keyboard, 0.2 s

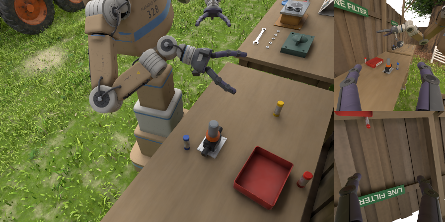R 174 454 557, 91 25 -34, 39 -23 89, 126, tips 0 -74 146, 0 74 147. L 162 517 999, -13 7 -99, -99 -6 13, 126, tips 0 75 146, 0 -74 147. Base. Camera 1711, -8 74 67, 99 11 0

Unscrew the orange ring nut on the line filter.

R> a6 f23 s8 i27 e12 l7
